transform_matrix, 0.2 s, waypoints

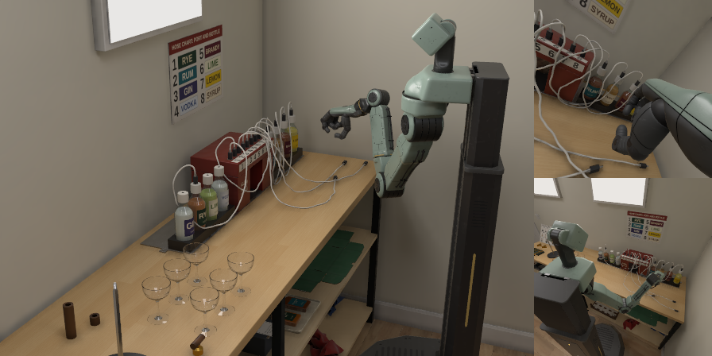R 422 -470 200, 30 -6 -95, 83 -47 29, 12, tips 22 35 128, 24 79 130, 8 52 90, -13 48 80. Base. Camera 155 2368 1125, 17 -91 -37, -98 -19 0
matrix: 0.466 0.832 0.300 0.422 0.880 -0.471 -0.063 -0.470 0.089 0.293 -0.952 0.200; gripper: 0.012; thumb: 0.022 0.035 0.128; index: 0.024 0.079 0.130; middle: 0.008 0.052 0.090; ring: -0.013 0.048 0.080
base: 0.000 0.000 0.000

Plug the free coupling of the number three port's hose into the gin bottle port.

matrix: 0.446 0.865 0.229 0.394 0.895 -0.430 -0.121 -0.510 -0.006 0.259 -0.966 0.182; thumb: 0.022 0.034 0.128
